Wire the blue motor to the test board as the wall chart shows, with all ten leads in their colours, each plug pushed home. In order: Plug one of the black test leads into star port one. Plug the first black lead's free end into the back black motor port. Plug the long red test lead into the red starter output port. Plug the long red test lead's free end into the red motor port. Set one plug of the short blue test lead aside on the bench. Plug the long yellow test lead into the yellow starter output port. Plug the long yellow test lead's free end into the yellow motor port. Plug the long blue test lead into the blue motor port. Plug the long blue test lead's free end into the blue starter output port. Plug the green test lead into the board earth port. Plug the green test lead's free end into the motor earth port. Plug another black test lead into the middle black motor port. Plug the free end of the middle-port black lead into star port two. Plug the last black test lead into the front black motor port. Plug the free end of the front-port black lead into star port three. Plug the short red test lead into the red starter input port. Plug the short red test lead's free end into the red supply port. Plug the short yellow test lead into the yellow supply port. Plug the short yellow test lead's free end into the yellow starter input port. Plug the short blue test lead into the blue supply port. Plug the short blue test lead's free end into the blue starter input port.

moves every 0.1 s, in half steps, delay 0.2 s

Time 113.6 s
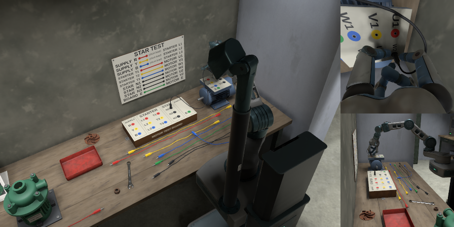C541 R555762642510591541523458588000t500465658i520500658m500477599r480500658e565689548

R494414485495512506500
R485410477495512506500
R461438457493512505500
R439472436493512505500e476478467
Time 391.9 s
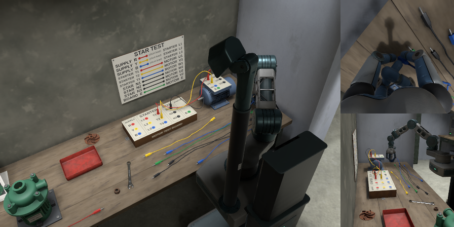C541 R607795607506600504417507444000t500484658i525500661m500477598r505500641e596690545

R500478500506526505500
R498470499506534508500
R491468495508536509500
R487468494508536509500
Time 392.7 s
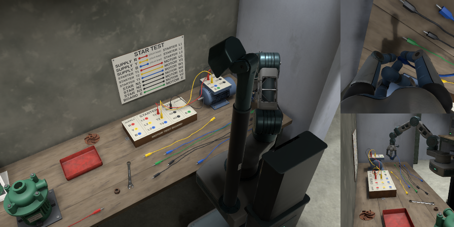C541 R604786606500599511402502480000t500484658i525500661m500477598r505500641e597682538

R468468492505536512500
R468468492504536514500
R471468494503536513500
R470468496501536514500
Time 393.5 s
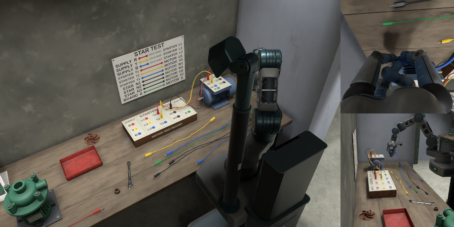C541 R591772604490597521407483533000t500484658i525500661m500477598r505500641e594673528

R469468503500534516500
R467470501499534517500
R468472504502534517500
R469470506502534517500
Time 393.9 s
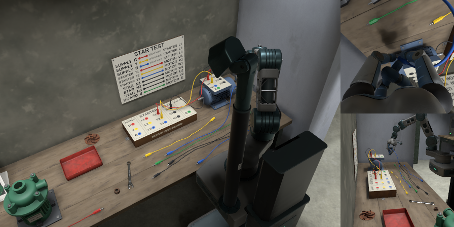C541 R584765604485595526421473555000t500484658i525500661m500477598r505500641e592670524

R470470508500534518500
R468472510499534520500
R468474510497534519500
R468472510497534519500
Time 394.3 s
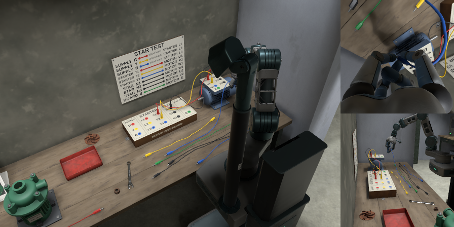C541 R577759606481593531442464573000t500484658i525500661m500477598r505500641e590668521

R468474510499532520500e498498490
R468478513499532520500e498500493
R469484516499532520500e494500501
R466490521498532522500
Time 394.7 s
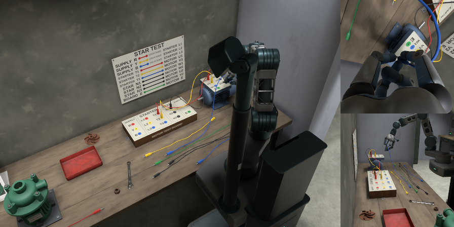C541 R570753608476591535468459585000t500484658i525500661m500477598r505500641e588667519

R472500521498532522500
R480508517498532522500
R487514513495532522500
R494518508495532522500
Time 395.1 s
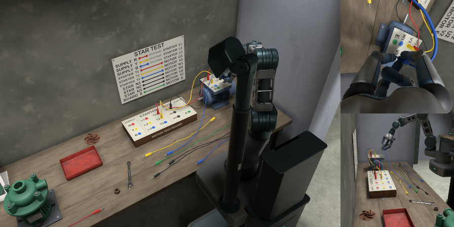C541 R564751612472587540496457590000t500484658i525500661m500477598r505500641e587667520

R497522503496530523500
R500520500496528523500
R501516498496522517500
R500512500498516512500
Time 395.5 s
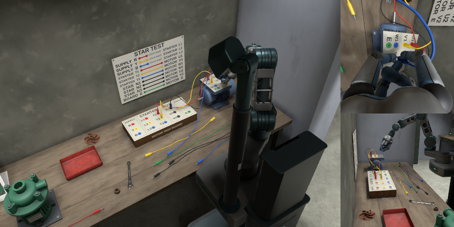C541 R561755614468584544524462589000t500484658i525500661m500477598r505500641e587668522

hold
hold
hold
hold
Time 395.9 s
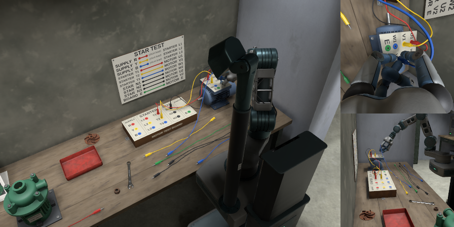C541 R561757614465581547538466586000t500484658i525500661m500477598r505500641e588668523

hold
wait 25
Rt500504500
hold
hold
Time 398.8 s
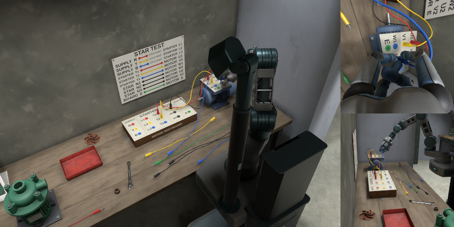C541 R561757614465581547538466586000t500484658i525500661m500477598r505500641e588668523

hold
hold
hold
hold
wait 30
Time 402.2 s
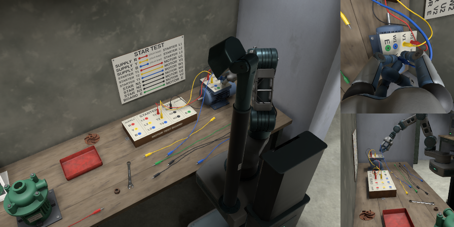C541 R561757614465581547538466586000t500488658i525500661m500477598r505500641e588668523

R492504501496500502500
R480510502492500501500
R466518506487500500500
R461522506486500501500
R475522505490502502500
R492518506
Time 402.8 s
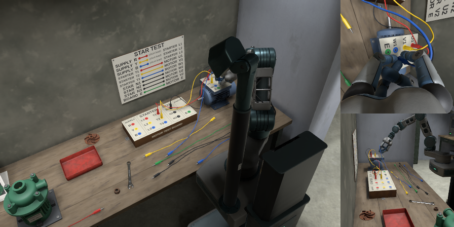C541 R558759614465584542538471588000t500488658i525500661m500477598r505500641e586669526

R501512506500500500500
R499508504
R500508503
R500508503
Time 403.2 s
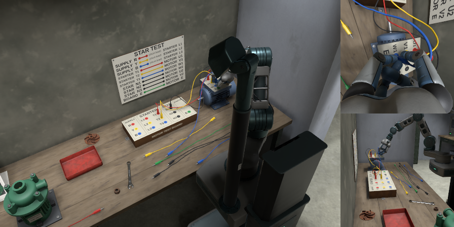C541 R554763616465585539538475589000t500488658i525500661m500477598r505500641e584671530

R502508501
R500508500
hold
hold
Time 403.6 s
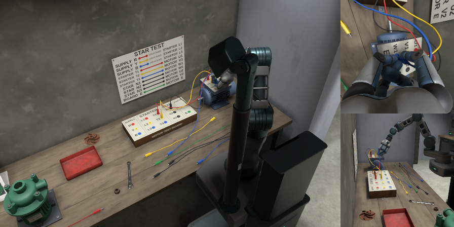C541 R554765616465585539538476589000t500488658i525500661m500477598r505500641e584671531

hold
R502504501500494500500
R500504503500488500500
R502504504500480500500
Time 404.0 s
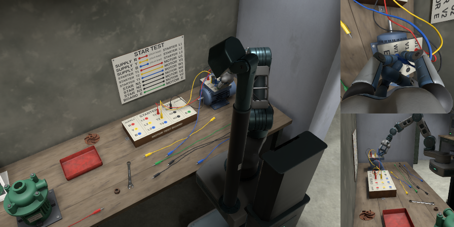C541 R554766616464585539538475589000t500488658i525500661m500477598r505500641e584672532

R502506504500476500500
R503506503500478500500
R503506503498486499500t500500499
R502506501498502499500
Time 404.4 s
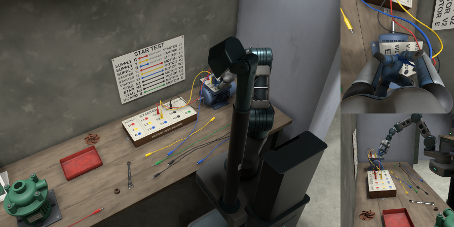C541 R554766617459585533525475594000t500488658i525500661m500477598r506500640e586674534

R498506499500518500500
R498506496500528500500t500499501
R497506495500534500500
R495506496498534499500t500499503
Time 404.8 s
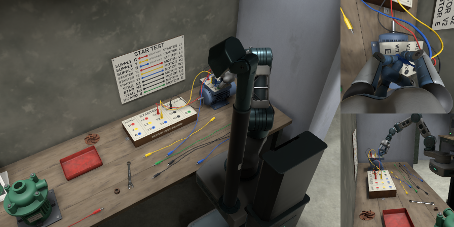C541 R555766617460585535529475592000t500489656i526500661m500477598r506500640e586674535

R495508496498532499500
R497508497498524499500t500498501
R496510499498514499500t500495500
R499510502498496499500t500493500
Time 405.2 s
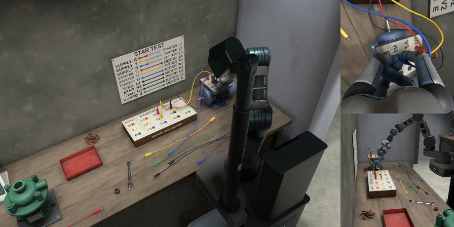C541 R554766616470585543549475583000t500491658i526500661m500477598r506500641e582670530

R502510501500480500500t500492501
R503508503500476500500t500492502
R504508501498480499500t500493504
R503508500498488499500
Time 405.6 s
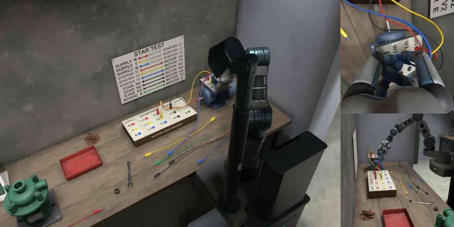C541 R554766616467585542545475586000t500487656i526500661m500477598r506500640e582670530

hold
hold
R500504500499504502500
R501496498500508503500
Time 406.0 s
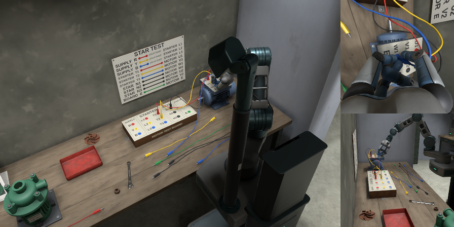C541 R554766616464585540538475589000t500487657i526500661m500477598r506500640e583672532

R505488497500510503500
R512480495503510503500t500505499
R525478492503510503500
R533478489502510504500t500506498
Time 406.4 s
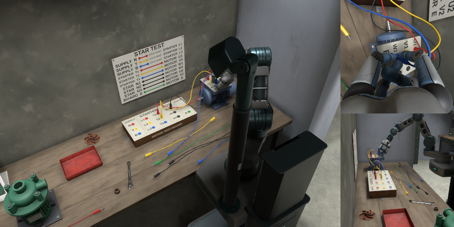C541 R555764616465584542543475587000t500482659i526500661m500477598r506500641e583671530

R529484490500508503500t500501500
R519490493502504501500
hold
hold
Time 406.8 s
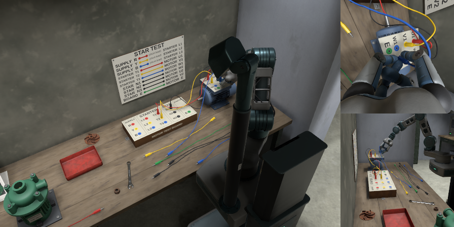C541 R561760614466583545549475583000t500489658i526500661m500477598r506500641e586668525

hold
Rt500490499
hold
Rt500481504
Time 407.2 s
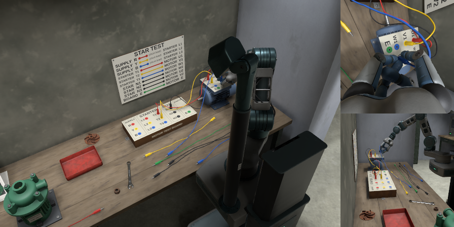C541 R562760614466582546550474583000t500488658i526500661m500477598r506500641e586668524

Rt500469508
Rt500468506
Rt500467502
Rt500467498
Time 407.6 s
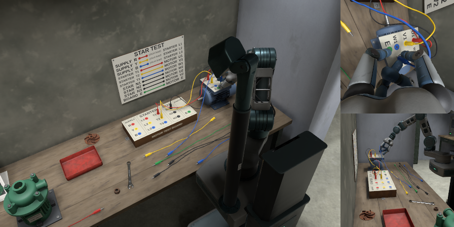C541 R561760614466582546550474583000t500459664i526500661m500477598r506500641e586668524

Rt500467495
Rt500471492
hold
hold
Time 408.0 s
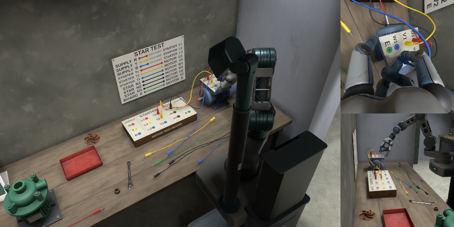C541 R561760614466582546550474583041t500417661i526500661m500477598r506500641e586668524

hold
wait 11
R490500499498500499500
R477502502500500497500e492500501
R463506503501500493500
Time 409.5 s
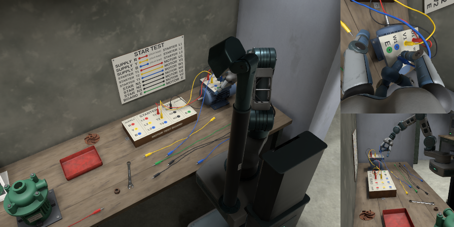C541 R562760614466582546550474583054t500404656i526500661m500477598r506500641e586668524

R462510505501502493500
R472514505499500494500
R491516505
R503512505
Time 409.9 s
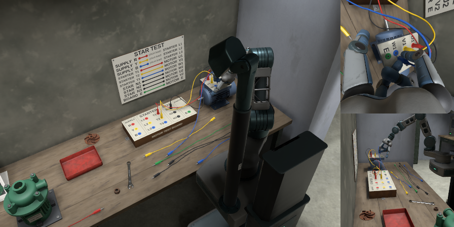C541 R555761614469583546549473583054t500404656i526500661m500477598r506500641e583668525

R502508504
R500506503
R500506503
R502508501
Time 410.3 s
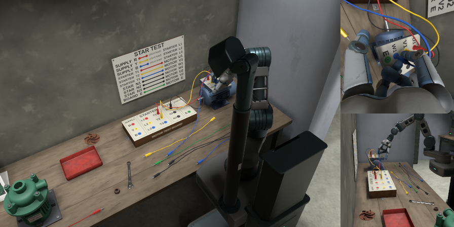C541 R554764615470584545548472583054t500404656i526500661m500477598r506500641e581669527

R500508500
hold
hold
R500502500
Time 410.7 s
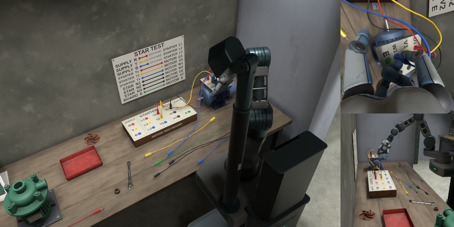C541 R554765616470584545548472583054t500404656i526500661m500477598r506500641e581669528

hold
hold
R502502501500494500500
R502504501500488500500
R503504503500482500500
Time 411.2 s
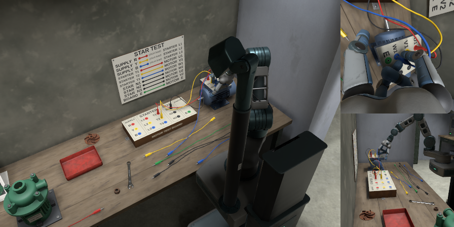C541 R554766616470584545548472583054t500404656i526500661m500477598r506500641e581669528

R505504504500476500500
R503504505500478500500
R503506503500486500500
R500506500500502500500
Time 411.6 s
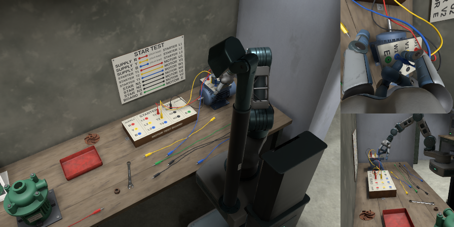C541 R555766616465584541537472588054t500404656i526500661m500477598r506500641e584671531

R500506497500518500500
R495506496500528500500
R495506496498534499500
R495506496498534499500
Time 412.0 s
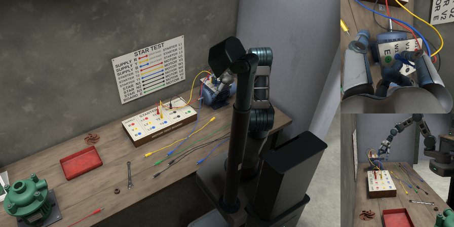C541 R555766616464583542537472588054t500404656i526500661m500477598r506500640e584671531

R495502496500532500500
R495502496500524500500
R497502500498512499500
R502502501498494499500
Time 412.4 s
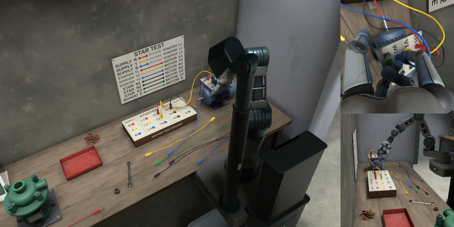C541 R554767615475584549557472577054t500404656i526500661m500477598r506500641e579669527

R503504503500482500500
R505504504500478500500
R503502503500480500500
R502502501500488500500
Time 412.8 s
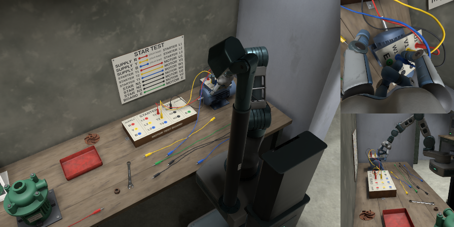C541 R554767615474584548556473578054t500404656i526500661m500477598r506500641e579669528

hold
R500502500500498500500
hold
hold
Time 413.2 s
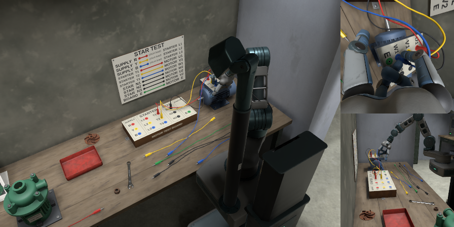C541 R554767616470584546549472583054t500404656i526500661m500477598r506500641e581670529

Ri506500500r493500507
Ri509500500r489500508
Rr486500510
R500498500i506500500r491500507
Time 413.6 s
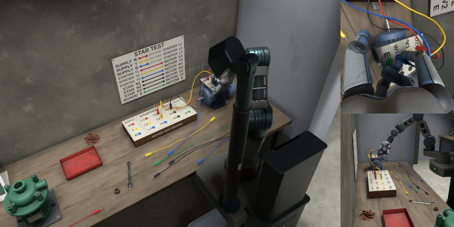C541 R554767616470584546548472583054t500404656i527500661m500477598r506500641e581670529

Ri501500498r500500503
Ri499500498r504500501
Ri498500497r503500501
Rr501500502
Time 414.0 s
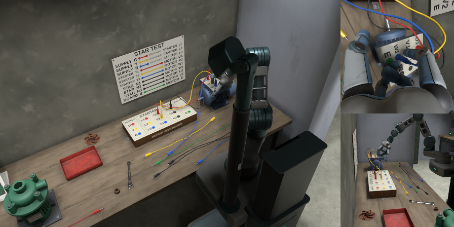C541 R554767616470584545548472583054t500404656i535500661m500477598r494500651e581670529

hold
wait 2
R500494500
R499488502
R497484500
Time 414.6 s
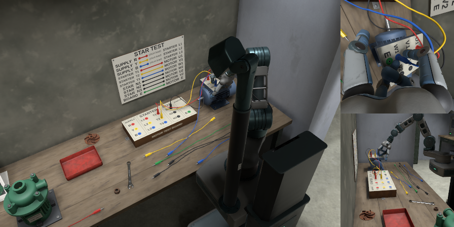C541 R554767616470584545548472583054t500404656i532500658m500477598r496500653e581670529

R497486500
R500490500
hold
hold
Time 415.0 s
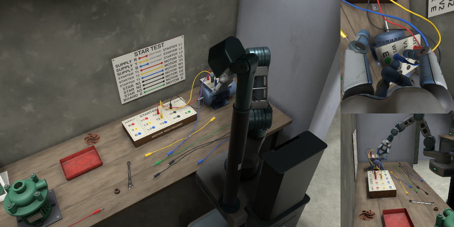C541 R554765616470584545548472583054t500404656i532500658m500477598r496500653e581669528

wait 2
Ri496500500r490500503
Rr492500501
Rr492500501
Rr490500502
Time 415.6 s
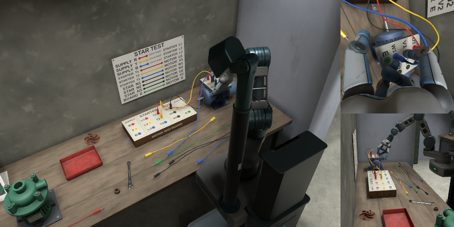C541 R554764616470584545548472583054t500404656i532500658m500477598r495500654e581669528

Ri498500499r489500503
Ri498500499
Ri497500498
hold
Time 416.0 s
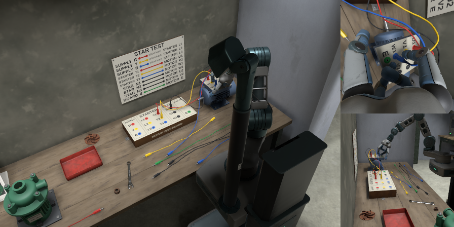C541 R554764616470584546548472583054t500404656i529500658m500477598r482500656e581669528

hold
Ri498500500
R499496502499502492500i499500501
R495492503497504479500
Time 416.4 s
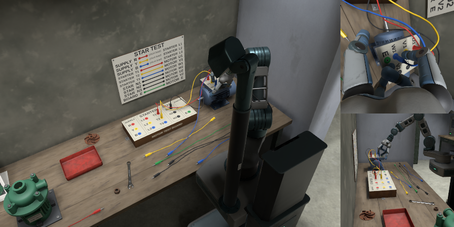C541 R554764616470584545548472583054t500404656i528500657m500477598r478500657e581669528

R489488504494506469500i499500501
R486486504493508465500i500500501
R487486503493508465500i501500500
R489486504494508466500
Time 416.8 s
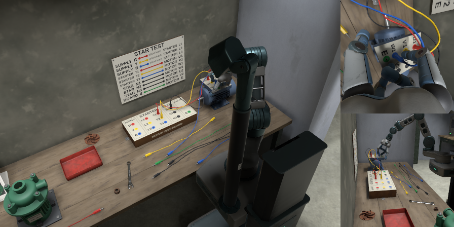C541 R554763616482588544547468583054t500404656i528500658m500477598r478500657e576668527

R489488504495508465500i501500499
R486488504494508464500
R487490503495508472500
R493496502497504485500
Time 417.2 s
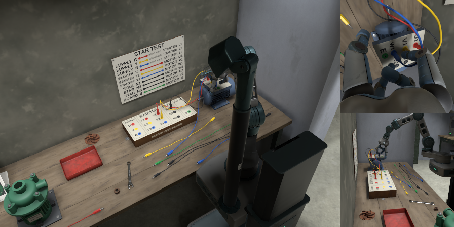C541 R552760617506591541542461582054t500404656i528500658m500477598r478500658e564668528

R500498500
hold
hold
hold
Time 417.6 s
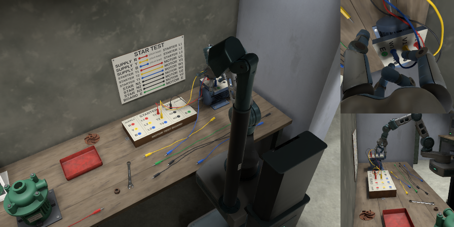C541 R551759617519591538540458582054t500404656i528500657m500477598r478500658e557670531

Ri493500501r507500500
Ri486500496r516500493
Ri484500493r516500492
Ri484500492r516500491
